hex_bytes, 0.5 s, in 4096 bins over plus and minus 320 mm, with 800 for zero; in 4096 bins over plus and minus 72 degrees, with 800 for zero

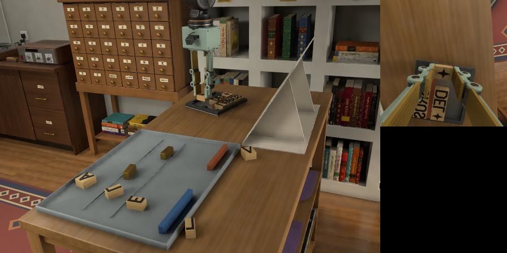R 22 444 1335, -2 100 -2, -74 0 68, 41. Camera 533, -2 41 91, 100 6 0

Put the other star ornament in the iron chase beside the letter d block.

74482D8417FB805824C9A
